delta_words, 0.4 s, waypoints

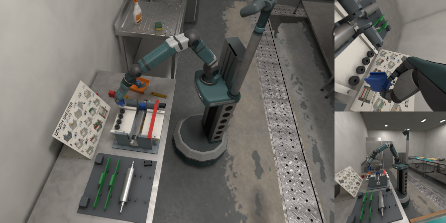R -283 1053 871, -41 86 30, -48 8 -87, 12, tips 15 27 124, 15 62 125, 7 45 62. Base. Camera 1305, 2 80 59, 100 -2 0

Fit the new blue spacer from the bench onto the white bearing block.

R right 70 up 1 near 155 ccw 15 close 12t501515496i502485495m500500500 B500500500
